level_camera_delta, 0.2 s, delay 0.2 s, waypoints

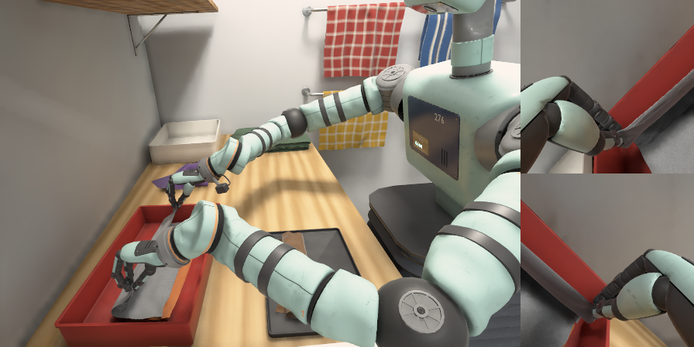R -237 390 667, -41 91 1, -91 -41 3, 0, tips 10 33 106, 14 43 105, 3 42 106. L -247 390 399, -41 91 1, 91 41 -3, 0, tips 10 -31 105, 14 -42 105, 3 -40 105. Base. Camera 1258, -2 43 90, 100 5 0

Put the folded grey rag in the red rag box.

R515515500500500495501t504523491i502486494m500494496 L515515500500500495501t504481493i502512495m501506496
